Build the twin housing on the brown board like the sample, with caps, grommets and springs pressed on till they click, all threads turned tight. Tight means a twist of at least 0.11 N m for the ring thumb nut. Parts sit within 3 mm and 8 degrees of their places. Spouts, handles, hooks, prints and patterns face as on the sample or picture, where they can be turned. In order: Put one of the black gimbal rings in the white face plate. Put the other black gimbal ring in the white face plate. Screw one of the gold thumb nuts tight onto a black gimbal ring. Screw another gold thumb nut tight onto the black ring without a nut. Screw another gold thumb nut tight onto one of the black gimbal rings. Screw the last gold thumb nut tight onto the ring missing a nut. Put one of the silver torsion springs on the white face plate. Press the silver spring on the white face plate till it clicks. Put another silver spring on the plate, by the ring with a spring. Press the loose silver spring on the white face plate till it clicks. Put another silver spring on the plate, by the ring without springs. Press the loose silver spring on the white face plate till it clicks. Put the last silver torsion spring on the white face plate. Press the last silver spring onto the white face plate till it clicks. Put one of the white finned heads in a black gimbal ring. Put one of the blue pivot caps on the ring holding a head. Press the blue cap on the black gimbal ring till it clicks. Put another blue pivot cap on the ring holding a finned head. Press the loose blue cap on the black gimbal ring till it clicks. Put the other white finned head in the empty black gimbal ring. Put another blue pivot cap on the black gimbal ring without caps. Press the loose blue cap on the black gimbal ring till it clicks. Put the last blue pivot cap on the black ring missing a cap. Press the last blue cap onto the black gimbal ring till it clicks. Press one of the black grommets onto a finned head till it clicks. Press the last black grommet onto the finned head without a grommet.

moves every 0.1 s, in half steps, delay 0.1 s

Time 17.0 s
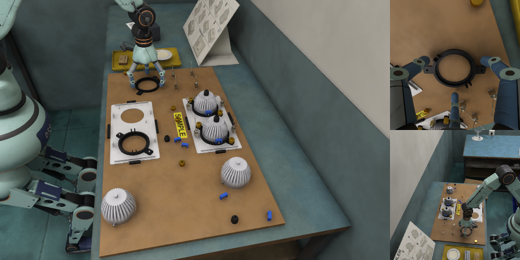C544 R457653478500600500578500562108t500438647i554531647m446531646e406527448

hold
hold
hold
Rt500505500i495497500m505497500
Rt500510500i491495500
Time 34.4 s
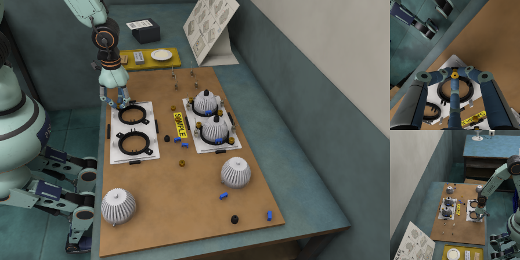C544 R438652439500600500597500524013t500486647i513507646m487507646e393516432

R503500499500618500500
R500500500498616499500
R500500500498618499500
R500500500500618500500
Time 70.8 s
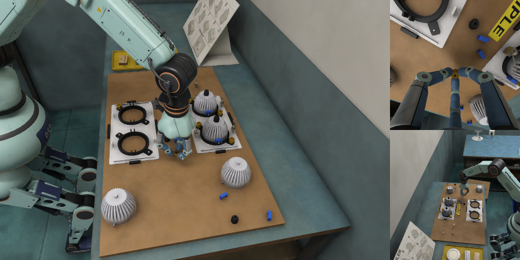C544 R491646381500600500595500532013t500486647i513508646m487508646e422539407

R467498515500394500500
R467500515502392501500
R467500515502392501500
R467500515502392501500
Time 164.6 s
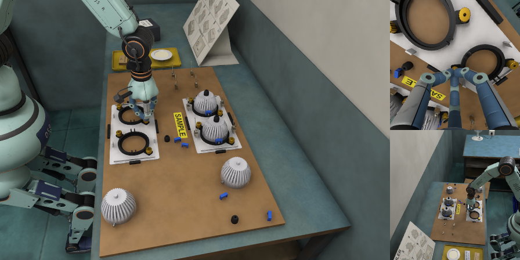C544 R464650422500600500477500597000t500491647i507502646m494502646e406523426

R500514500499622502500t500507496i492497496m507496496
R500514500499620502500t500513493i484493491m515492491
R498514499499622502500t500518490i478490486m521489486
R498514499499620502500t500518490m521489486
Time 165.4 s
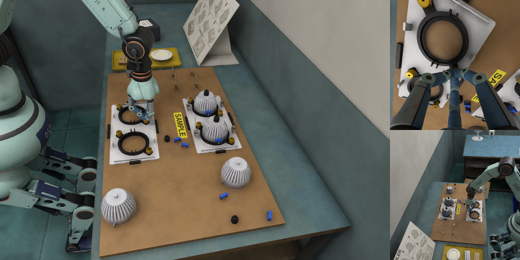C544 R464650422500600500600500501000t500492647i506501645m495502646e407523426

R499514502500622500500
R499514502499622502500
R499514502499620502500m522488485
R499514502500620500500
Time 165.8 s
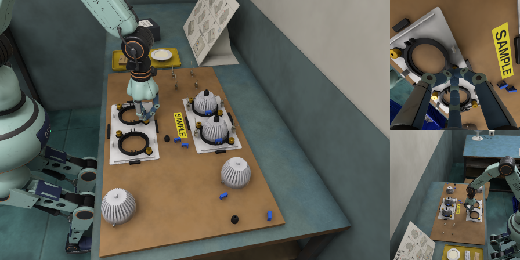C544 R464650422500600500563500422000t500492647i506501646m495502646e406523426

R502514501500620500500
R502514501500622500500
R502514501500620500500
R502514501500622500500
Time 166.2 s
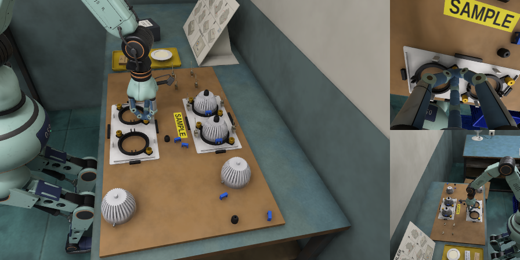C544 R464650422500600500480500402000t500492647i506502646m495502646e406523426

R502516501500620500500
R502516501500622500500
R502514501500614500500
R502514501499570502500
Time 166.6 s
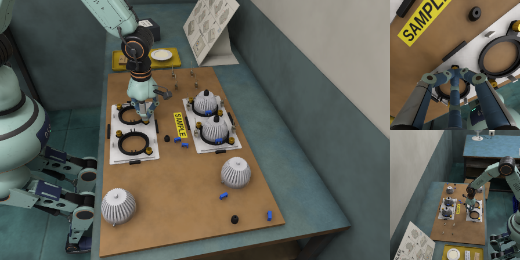C544 R464650422500600500406500465000t500493647i506502646m495502646e406523426

R502516501499526502500
hold
R500514500500502500500
hold
R500504500
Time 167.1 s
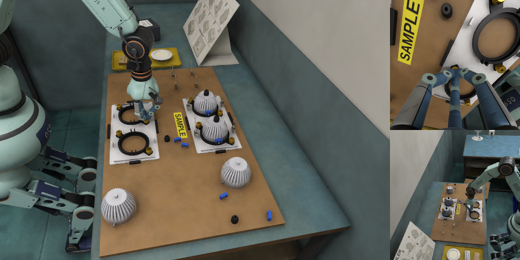C544 R464650422500600500401500485000t500493647i506502646m496502646e406523426

R500496500500494500500
R500496500500452500500
R500496500500406500500m521488484
R500498500502386501500
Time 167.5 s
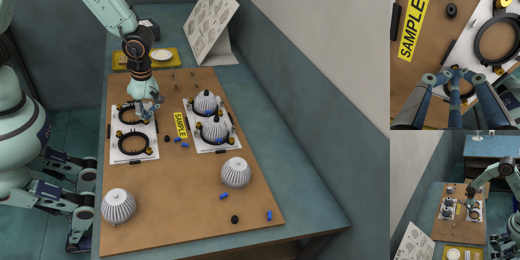C544 R464649422500600500408500460000t500493647i506502647m496502647e406522426

R500500500502384501500
R501500498501382498500
R500500500501382498500
R500500500502382501500
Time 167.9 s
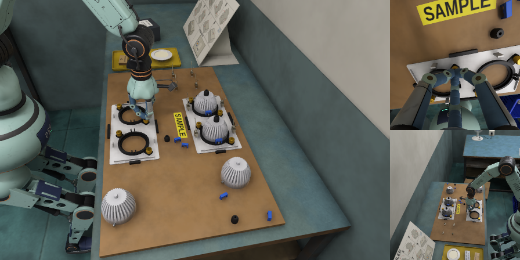C544 R464649422500600500462500407000t500493647i506502647m496502647e406522426

R500500500502380501500t500512494i485493491m515492491
R500500500500382500500t500505498i494498497m505496497
R500500500500380500500t500504497i495498497m504497497
R500500500502380501500t500504497i495498497
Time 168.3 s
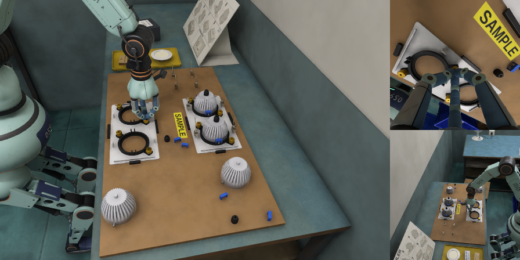C544 R464649422500600500548500412000t500492647i507502647m495503647e406522426

R500500500502382501500
R500500500500382500500
R500500500500380500500
R500500500502382501500m505497497
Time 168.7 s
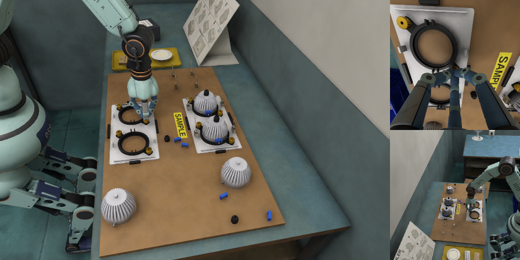C544 R464649422500600500599500483000t500491647i507502647m494503647e406522426

R500502500502384501500
R500502500500380500500
R500500500500380500500i495498497
R500500500502382501500
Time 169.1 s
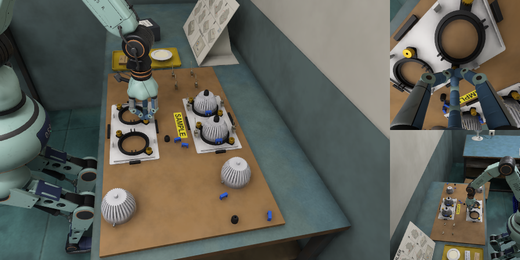C544 R464649422500600500574500567000t500491647i507502647m494503647e406522426

R500500500502382501500m504497497
R500500500500382500500
R500500500501382498500
R500500500502382501500t500504498
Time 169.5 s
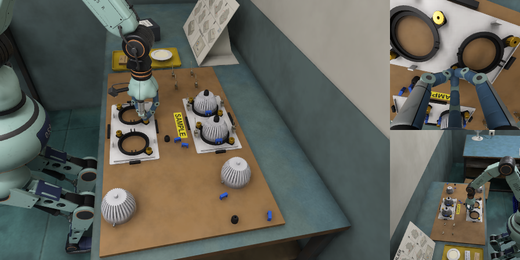C544 R464649422500600500494500600000t500491647i507502646m494503647e406522426

R500500500500380500500
R502500501500382500500
R500502500500390500500
R500510500502430501500
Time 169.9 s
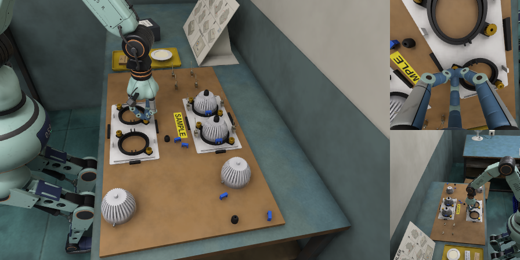C544 R464649422500600500419500558000t500491647i507502646m494503647e406522426

R500518500500484500500
R500514500500546500500i496497498
R500514500500596500500
R501514498500618500500t500507496i492496496m508496496
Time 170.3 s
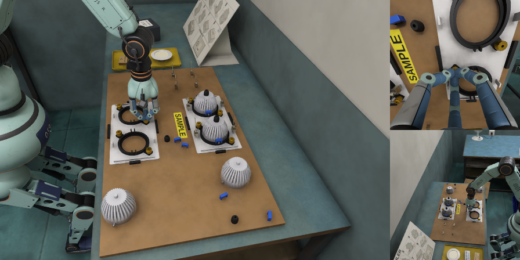C544 R464650422500600500415500553000t500491647i507502646m494502646e406523426

R500514500500620500500t500513493i484492491m515491491
R500514500499620502500t500518490i479489486m521488486
R500514500499622502500m522488486
R500514500497622501500i479490486
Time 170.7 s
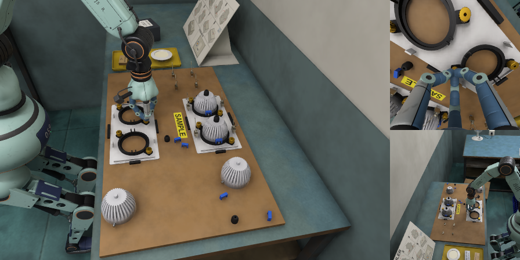C544 R464650422500600500476500597000t500492647i506501646m495502645e407523426

R498514499497620501500t500518490
R498514499500622500500i478490486
R498514499500620500500t500519490
R497514501499622502500
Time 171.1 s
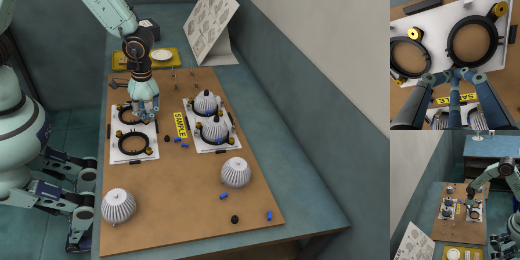C544 R464650422501600500561500579000t500492647i507501646m496502646e406523426

R499514502499620502500m521488485
R499514502500620500500
R499514502500620500500
R499514502500622500500
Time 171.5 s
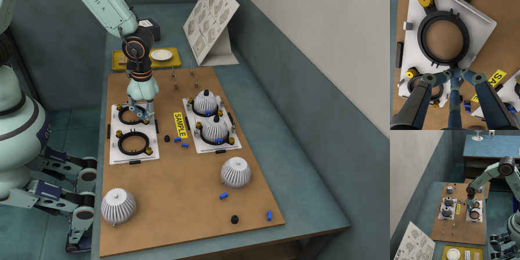C544 R464650422501600499600499490000t500492647i506501646m496502646e406523426

R499514502500622500500
R501514503500622500500
R502516501500622500500
R502518501500622500500
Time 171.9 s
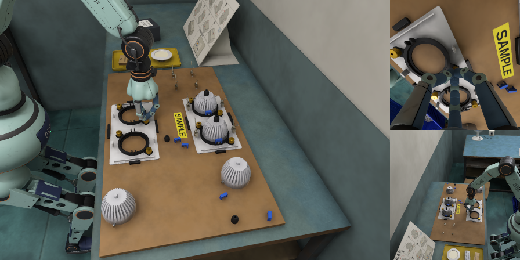C544 R464650422500600499564499423000t500492647i506501646m496502646e406523426

R502522501500620500500
R502524501500622500500
R502528501500620500500
R502532501500622500500
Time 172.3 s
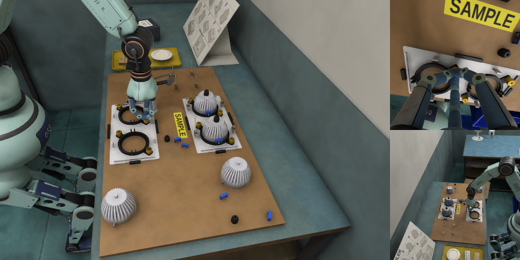C544 R464650422500600500480500402000t500492647i506501646m496502646e407523426

R503534499500620500500
R503534499499622502500
R503534499499614502500
R500534500499572502500
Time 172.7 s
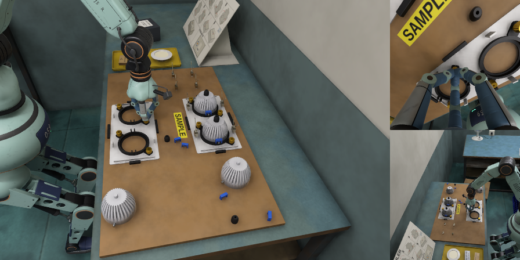C544 R464650422501600500411500455000t500493647i506501646m496502646e407523426

R500534500499528502500
Rm520488486
hold
R500532500502502501500t500517490
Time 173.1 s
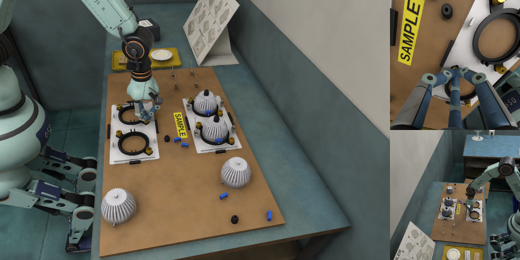C544 R464650422501600499401500485000t500493647i507500646m497503646e407523426

R500524500t500511493i485495491m512492491
R500516500t500498497i499503498m498501498
R500502500t500489500i509509501m488506501
R500488500t500489500i510509501m487507501
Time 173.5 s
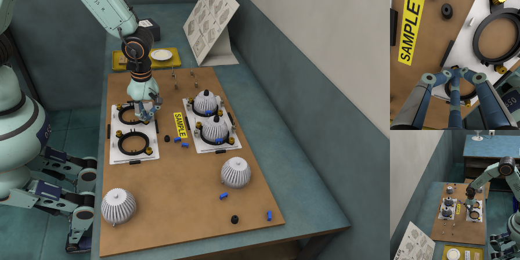C544 R464651422500600500401500485000t500492646i507501645m496503645e407523426

R500486500i509507502m490506502
hold
R500498500
hold
